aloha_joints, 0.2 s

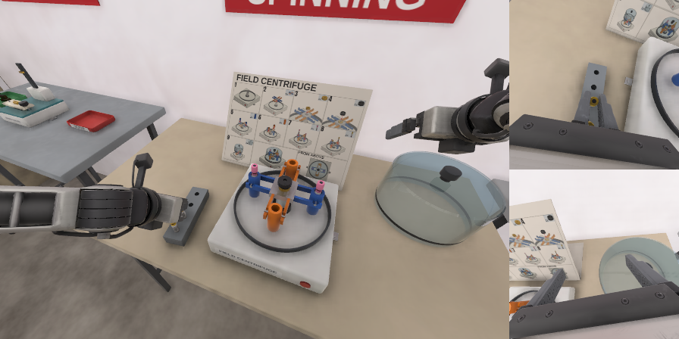R joints 33 73 -22 123 -130 78 51, 483 -371 237, 70 -14 -70, -21 -98 0, 110. L joints 87 58 -115 130 -151 57 80, 431 177 84, 61 -16 -78, -25 -97 0, 15. Torso joints 393. Base. Head -1 44. Camera 122 -2 491, 72 -2 -69, -2 -100 0
[1.512, 1.020, -2.003, 2.276, -2.639, 0.996, 1.402, 0.13, 0.578, 1.278, -0.386, 2.155, -2.275, 1.368, 0.882, 1.00, 0.393, 0.000, 0.000, 0.000, -0.024, 0.760]

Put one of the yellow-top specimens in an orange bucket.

[1.567, 1.028, -2.011, 2.298, -2.589, 1.005, 1.389, 0.11, 0.574, 1.279, -0.387, 2.156, -2.277, 1.364, 0.884, 1.00, 0.394, 0.000, 0.000, 0.000, -0.022, 0.758]
